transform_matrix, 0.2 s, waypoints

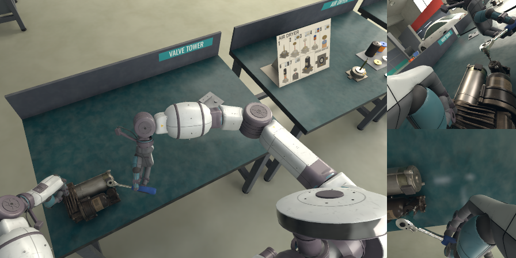R 660 287 135, -69 65 -33, 13 -34 -93, 12, tips 20 40 153, 33 71 154, 10 75 155. L 812 538 97, 12 -16 -98, -55 81 -20, 0, tips 30 -54 100, 25 -62 154, 8 -54 93. Base. Camera 209 402 1134, 45 -37 -81, -58 -81 5
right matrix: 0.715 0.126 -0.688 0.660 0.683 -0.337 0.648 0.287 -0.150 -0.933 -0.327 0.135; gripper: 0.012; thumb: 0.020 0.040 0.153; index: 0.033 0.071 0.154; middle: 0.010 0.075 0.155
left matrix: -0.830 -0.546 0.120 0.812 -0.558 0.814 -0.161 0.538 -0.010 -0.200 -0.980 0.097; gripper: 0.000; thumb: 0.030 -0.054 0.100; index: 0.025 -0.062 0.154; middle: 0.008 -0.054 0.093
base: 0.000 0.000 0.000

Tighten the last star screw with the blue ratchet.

right matrix: 0.890 0.027 -0.455 0.637 0.433 -0.361 0.826 0.312 -0.142 -0.932 -0.333 0.133; gripper: 0.000; thumb: 0.040 0.087 0.128; index: 0.030 0.053 0.146; middle: 0.007 0.047 0.139
left matrix: -0.831 -0.547 0.104 0.813 -0.557 0.818 -0.145 0.540 -0.006 -0.179 -0.984 0.074; index: 0.024 -0.068 0.156
